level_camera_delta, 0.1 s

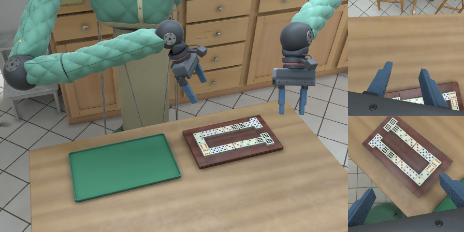R 86 747 1001, 45 88 -15, -31 0 -95, 110. L 347 704 842, -1 84 -54, -100 0 2, 47. Camera 1809, 0 65 76, 100 -1 0

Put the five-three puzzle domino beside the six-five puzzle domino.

done
